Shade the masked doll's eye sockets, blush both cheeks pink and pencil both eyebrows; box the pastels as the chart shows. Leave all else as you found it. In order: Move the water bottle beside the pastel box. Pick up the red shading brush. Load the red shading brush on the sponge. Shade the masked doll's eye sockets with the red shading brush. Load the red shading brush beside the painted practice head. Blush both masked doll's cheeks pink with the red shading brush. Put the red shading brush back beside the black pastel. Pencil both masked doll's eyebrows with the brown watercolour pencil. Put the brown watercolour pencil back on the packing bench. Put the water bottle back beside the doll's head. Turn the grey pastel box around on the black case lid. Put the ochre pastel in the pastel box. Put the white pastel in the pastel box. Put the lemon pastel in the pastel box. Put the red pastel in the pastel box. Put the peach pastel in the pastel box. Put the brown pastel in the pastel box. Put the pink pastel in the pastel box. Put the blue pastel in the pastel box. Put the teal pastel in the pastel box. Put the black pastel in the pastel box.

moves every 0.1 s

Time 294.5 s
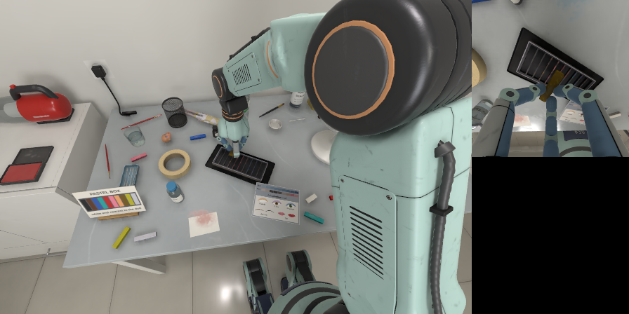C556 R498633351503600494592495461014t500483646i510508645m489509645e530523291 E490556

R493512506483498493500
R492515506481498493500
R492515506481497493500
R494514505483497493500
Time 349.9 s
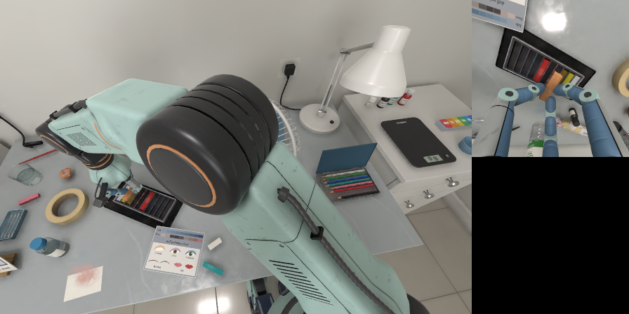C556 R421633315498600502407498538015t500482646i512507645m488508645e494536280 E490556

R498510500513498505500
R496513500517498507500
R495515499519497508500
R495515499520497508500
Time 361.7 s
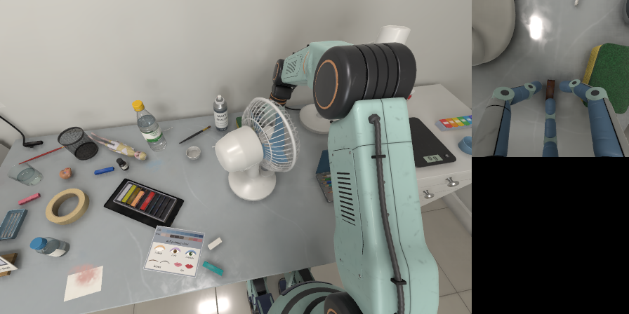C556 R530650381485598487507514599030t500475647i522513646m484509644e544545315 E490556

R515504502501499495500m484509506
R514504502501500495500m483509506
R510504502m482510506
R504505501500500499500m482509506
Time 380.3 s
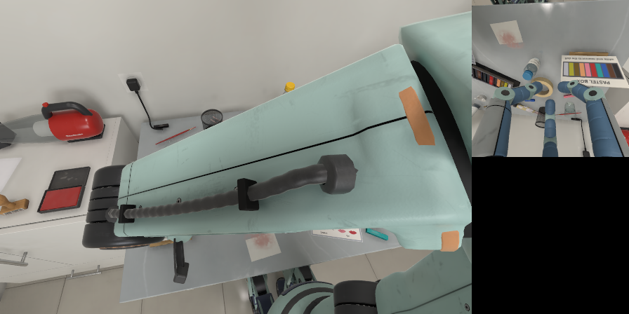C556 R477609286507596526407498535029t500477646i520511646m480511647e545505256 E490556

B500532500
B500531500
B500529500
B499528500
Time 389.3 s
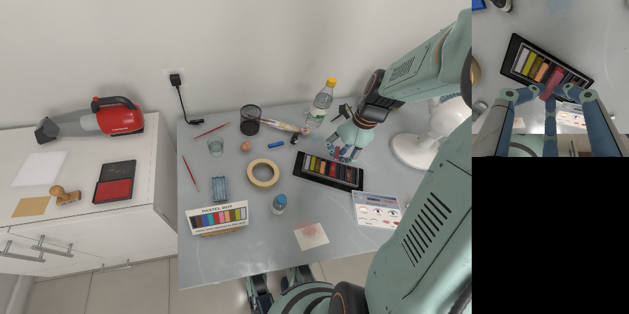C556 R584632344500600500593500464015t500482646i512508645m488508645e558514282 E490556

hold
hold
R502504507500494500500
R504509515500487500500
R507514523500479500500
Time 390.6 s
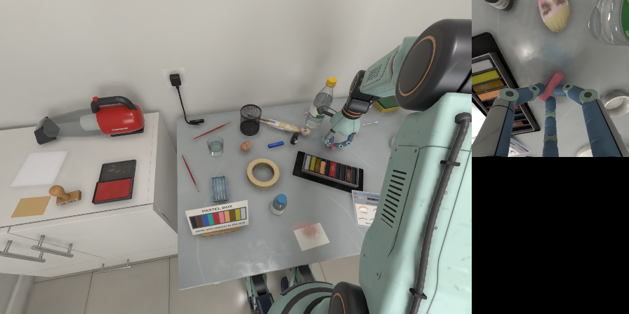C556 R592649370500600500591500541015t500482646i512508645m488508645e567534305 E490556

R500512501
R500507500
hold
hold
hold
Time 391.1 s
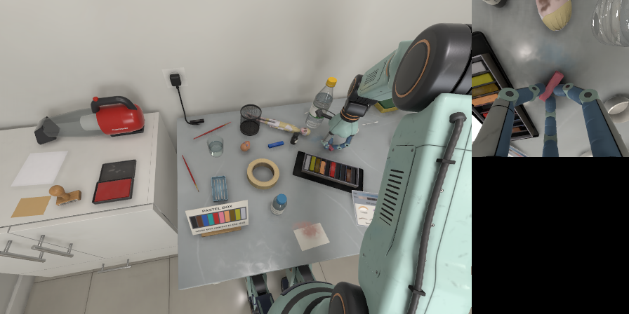C556 R592652370500600500591499541015t500482646i512508645m488508645e567535306 E490556

Rt500504499i501498500m500498500
Rt500500501i499500500m501500500
Rt500498500i502501500m498501500
Rt500496499i504502500m496502500
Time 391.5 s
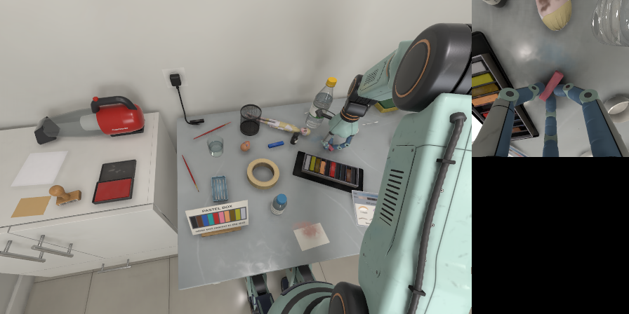C556 R592652370500600500591499541016t500480647i512508645m488508645e567535306 E490556

Rt500491499i511505501m489505501
Ri510505501m490505501
Ri508504501m492504501
Ri504502501
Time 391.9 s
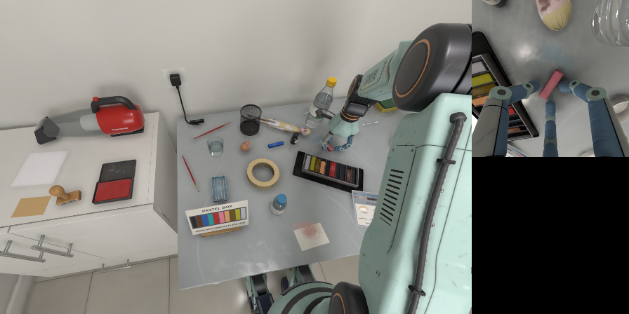C556 R592652370500600500591499541037t500472646i522513646m478513646e567535306 E490556

hold
hold
R501503501499500502500i501500500
R502505502498500504500
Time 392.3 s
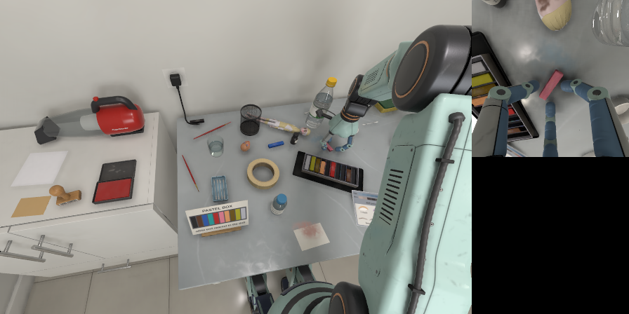C556 R592653370499600499591502540040t500471646i524514646m476514646e568536307 E490556

R502504502499500503500
Ri501501501m499500501
Rm499501501
Ri502502501
Rt500505501i496498501m504498501
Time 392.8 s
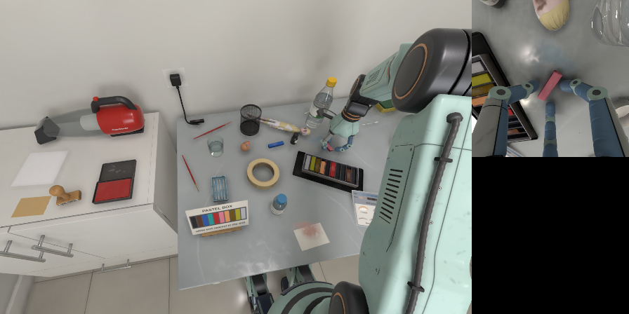C556 R592653370497600499591503540039t500472646i524513646m476514646e569537308 E490556

Rt500511500i491495500m510495500
Rt500507500i495498500m505497500
Rt500504498i494497498m506496498
Rt500506497i491495496m509495496
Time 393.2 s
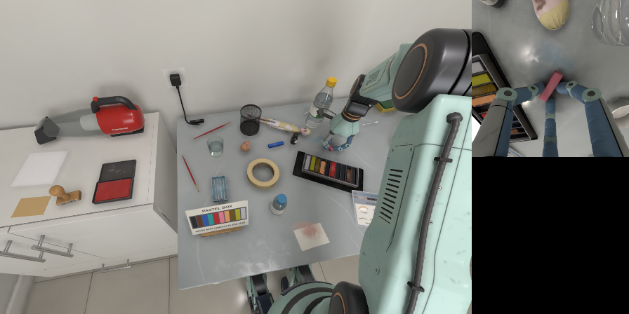C556 R592653370497600499591503540022t500480646i516509645m483509646e569537308 E490556

hold
hold
hold
R500490499
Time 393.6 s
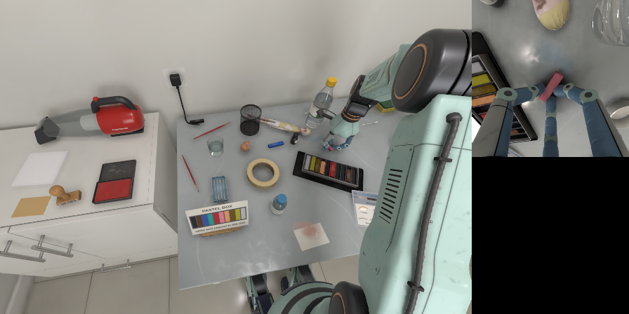C556 R592653370497600499591504540015t500482645i511508644m489508644e569537308 E490556

R499479496
R495472484500503500500
R491470471499506500500
R489466462499508499500
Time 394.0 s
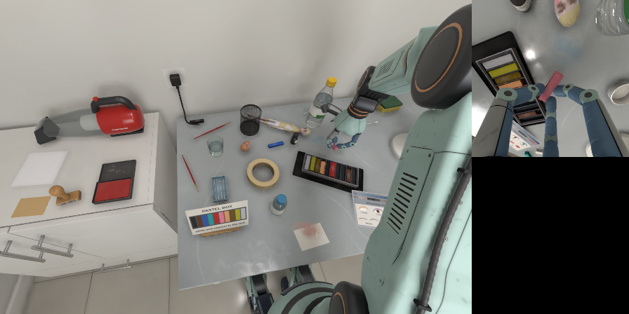C556 R590641362497600499594503535014t500482645i511508644m489508644e566528300 E490556

R488465459500508499500
R487465457500508500500
R487468456499510500500
R488477457499517500500
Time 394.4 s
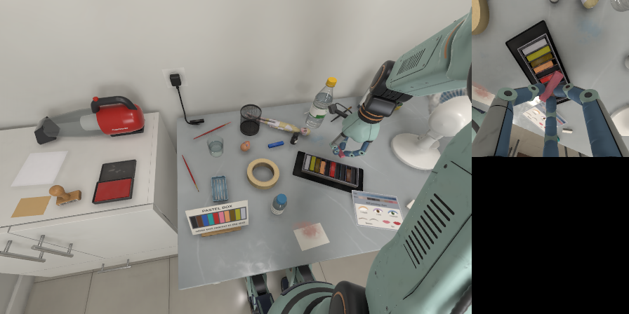C556 R584627343498600500598502521014t500482645i511508644m489508644e559514281 E490556

R489487461499524499500
R492497471498528499500
R496506484499529499500
R502514506499525499500
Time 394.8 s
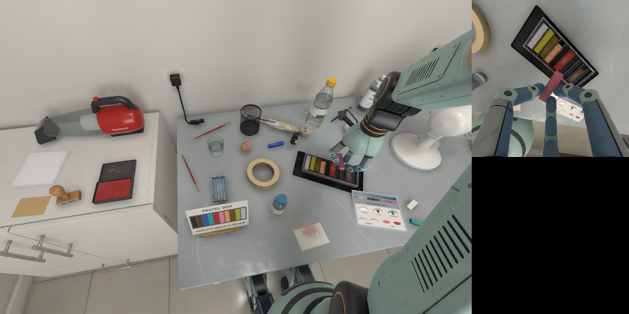C556 R582627333499600500598501480014t500482645i511508644m489508644e555509271 E490556

R508517524499518499500
R508515526499512499500
R506510518500507499500
R503505509501503500500
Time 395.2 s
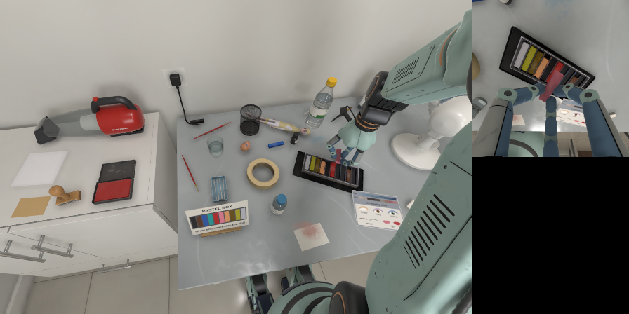C556 R585632342500600499594500465014t500482645i511508644m489508644e558514281 E490556

hold
hold
hold
hold
R499503501496499498500
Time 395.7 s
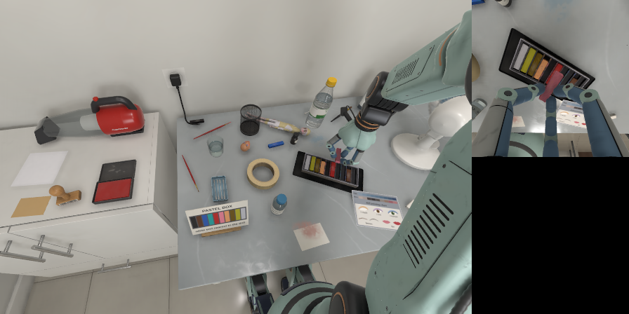C556 R585632342500600499594500465014t500482645i511508644m489508644e559514282 E490556

R499506502492499496500
R498510503487498494500
R498512503484497492500
R498514504482497491500
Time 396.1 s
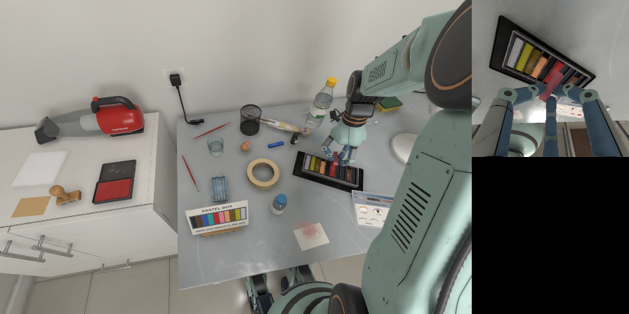C556 R584637343510597479594484470014t500482645i511508644m489508644e559520290 E490556

R498515504481498491500
R498513503484498492500
R499511502488498494500
R499512501493499497500
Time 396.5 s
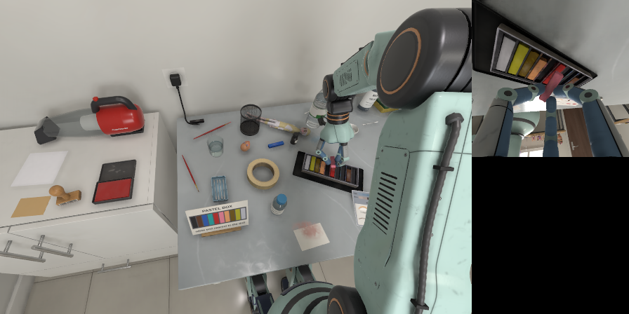C556 R584642344520589459592468477014t500482645i511508644m489508644e558530303 E490556

R499513500497500499500
R499512500
R499509500
R498505501
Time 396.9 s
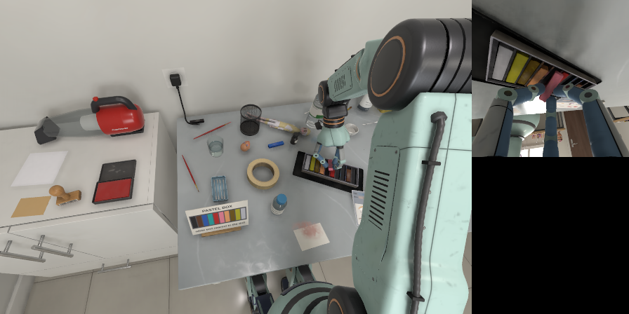C556 R583647344521588458592468478014t500482645i511508644m489508644e558534307 E490556

R496502502
R497500501502501503500t500505498i498497499m501497499
R499500500503503507500
R502500499505504511500
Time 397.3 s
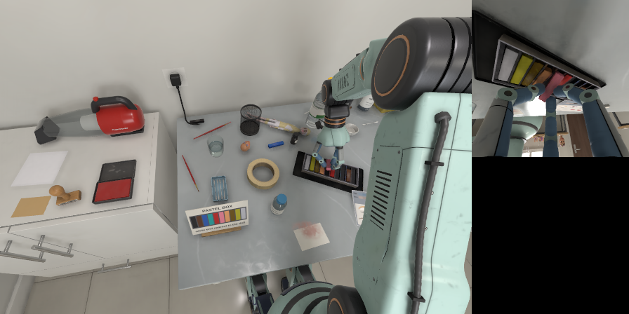C556 R582647344513591460593475474014t500482645i511508644m489508644e559533306 E490556

R503501498507505514500
R504503497510506514500t500505499m503498499
R504505496510505512500
R503504498507503507500
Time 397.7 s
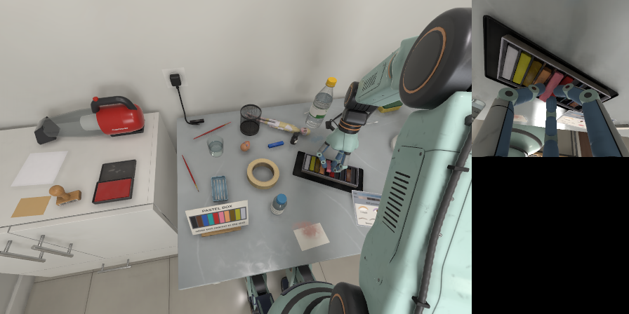C556 R583648343495596471594495466014t500482646i511508644m489508644e564530302 E490556

R501501500
Rt500506498i497497499m502496499
hold
Rt500504498m502497499
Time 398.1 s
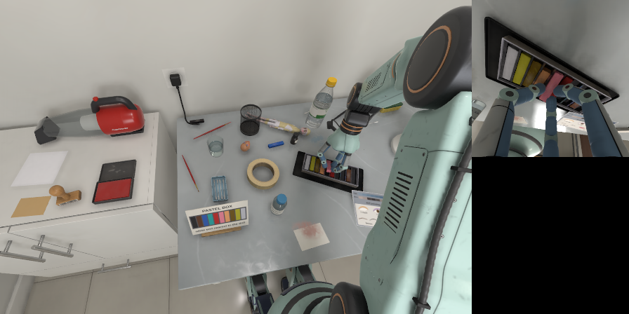C556 R583649343493596473594497465014t500482646i511508644m489508644e565529301 E490556

Rt500501499i499499499m501499499
Rt500499500i501501500m499501500
Rt500497500i504502500m497502500
hold
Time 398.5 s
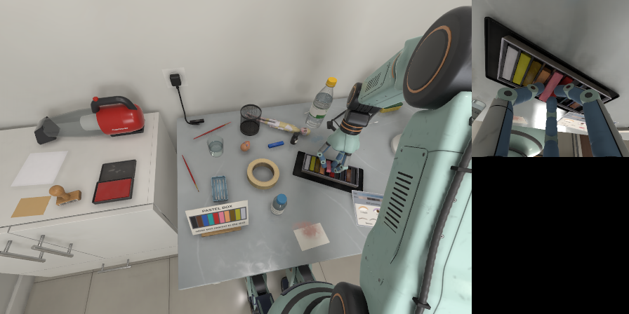C556 R583649343493596473594497465017t500480646i512509644m489509644e565529301 E490556

hold
Rt500499500i503501501m496501501
Ri504501501m495501501
Ri504501502m495501502
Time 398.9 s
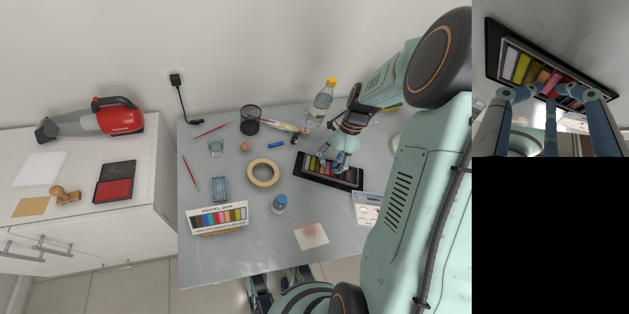C556 R583649343493596473594497465024t500478646i516510645m484511645e565529301 E490556

Rt500499500i504501501
Ri503501501
Ri504501501m499500500
Ri504501502m499500500
hold
hold
Ri505502502
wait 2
Ri506502502
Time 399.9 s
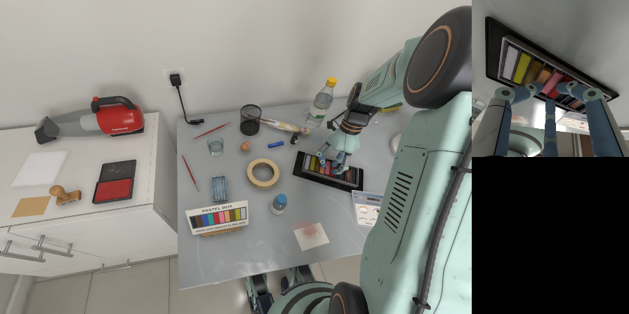C556 R583648343493596473594497465027t500477646i518511646m481511646e565529301 E490556

R500496500t500494500i512505502m495503500
R499486501i513506502m494503500
R495475504501494502500i508505501
R488469509503483504500i500501499
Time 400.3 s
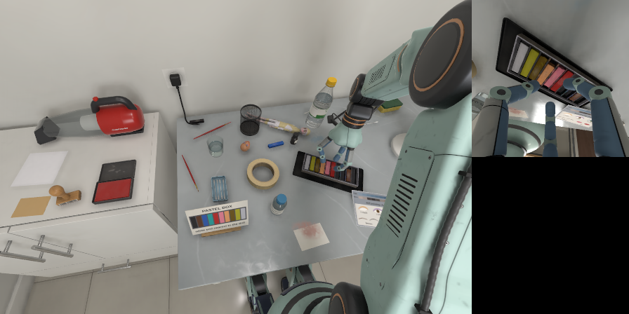C556 R582643344493596474595498469043t500472646i529516648m476514646e563527299 E490556

R482466514505474506500i496499499
R478463517506469507500
R478468517506469507500
R477477517505468506500i499499500
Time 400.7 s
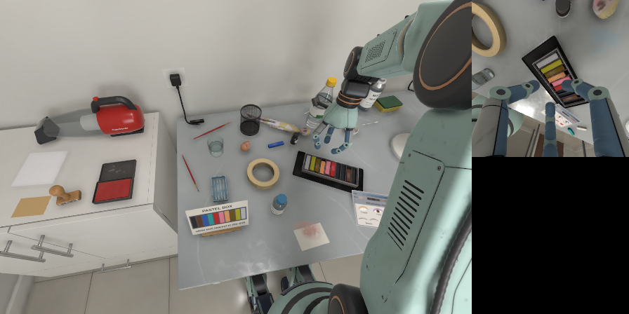C556 R574628351495598479599508511042t500471646i525515647m475514646e558521293 E490556

R478487518505468506500
R478494518505468505500
R478499517505469505500
R478500517506468505500
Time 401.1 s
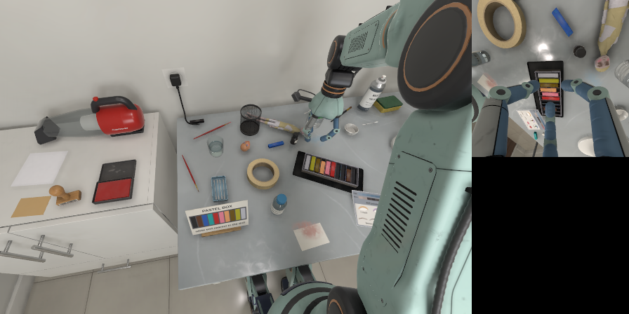C556 R563624360496599485578512562041t500471646i525514647m475514646e554521293 E490556

R478500517506467504500
R478500517505468503500
R477502517505468503500
R478505516505468503500
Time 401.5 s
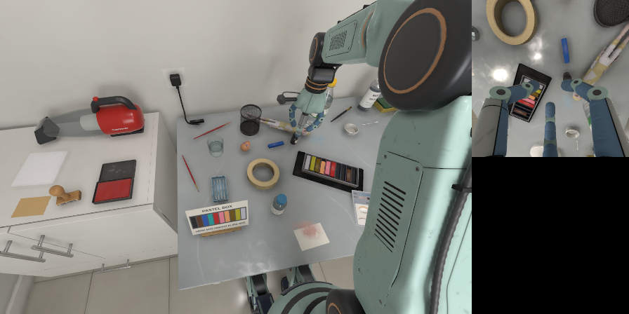C556 R553625367498600491539509592041t500471646i525514647m475514646e551523295 E490556

R478509517505467502500
R478516518505467501500
R478522517504469501500
R480522516504471501500
